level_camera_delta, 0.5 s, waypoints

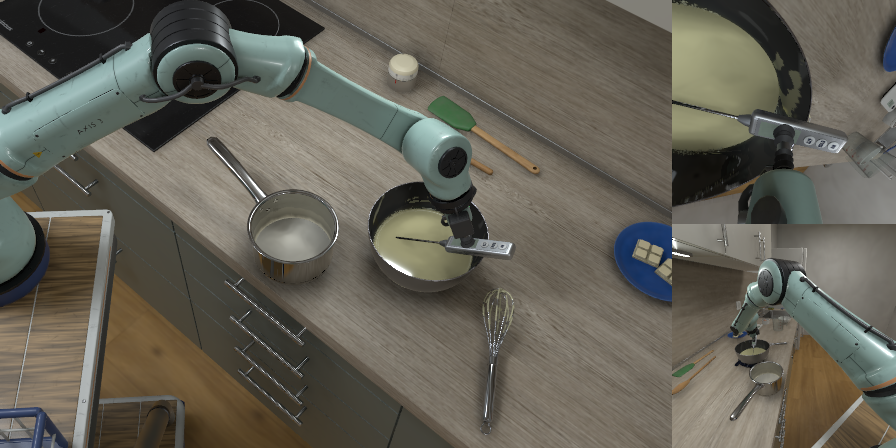R 267 958 655, 39 90 -19, 92 -37 12, 0. Camera 1973, 4 81 58, 100 -5 0

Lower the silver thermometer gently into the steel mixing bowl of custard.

R501501500500500500540
